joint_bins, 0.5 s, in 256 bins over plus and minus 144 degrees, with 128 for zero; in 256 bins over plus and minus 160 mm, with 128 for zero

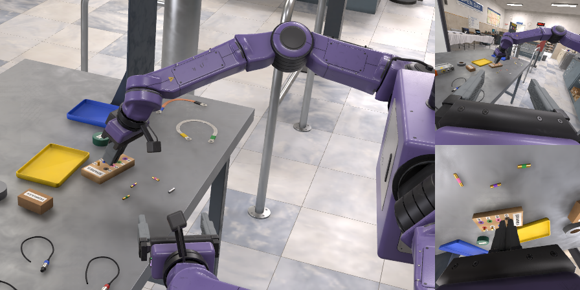R joints 105 6 48 51 86 68 -132, 720 -136 56, 39 -17 -91, 39 92 0, 5. L joints 126 94 44 109 13 -62 99, 481 279 197, 35 -93 -7, -93 -35 1, 94. Torso joints 720. Camera 285 1258 894, 12 -87 -48, -98 -18 9

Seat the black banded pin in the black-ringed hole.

127 128 128 127 128 127 129 18 128 128 128 128 128 128 128 255 128
